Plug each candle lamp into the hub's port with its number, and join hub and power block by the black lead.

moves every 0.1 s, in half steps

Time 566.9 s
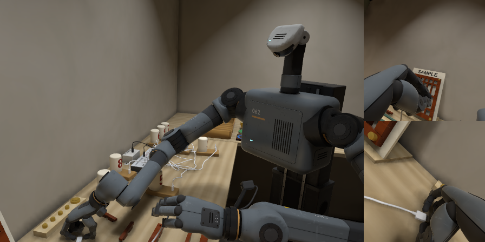C515 R427656439500600500400500506010t517528607i526564609m506544575r487540567e498597516 L495589382423537552564556553000t518460623i524450624m506446625r486457556e635601378

R498506500i499495500
Ri499495500 L498500500
Ri499495500
Rt500502500i499495500
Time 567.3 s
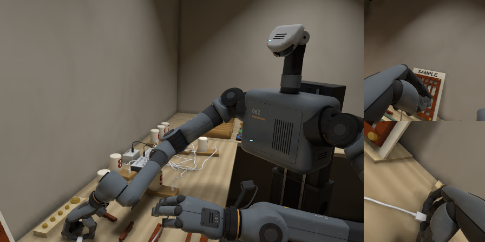C515 R427656439500600499400500506005t517530607i525559609m506544575r487540567e498597515 L495589382423537552564556553000t518460623i524450624m506446625r486457556e635601378

Rt500499500i500499500
Rt501503499i500497498m500500499r500500499
Rt501507497i499494496m500500497r500500497
R500506502t501510497i499492496
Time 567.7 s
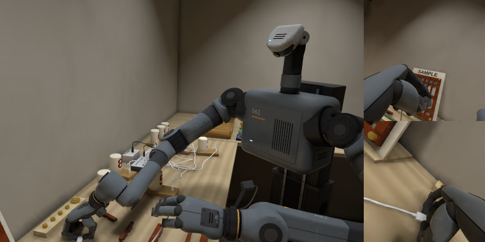C515 R427656439500600500400500506003t517531606i525558608m506544573r487540565e498597515 L495589382423537552564556553000t518460623i524450624m506446625r486457556e635601378

Rm500500497r500500497
Rt501510497i499490495m500500497r500500497
Rm500500497r500500497
Rt502510497m500500497r500500497
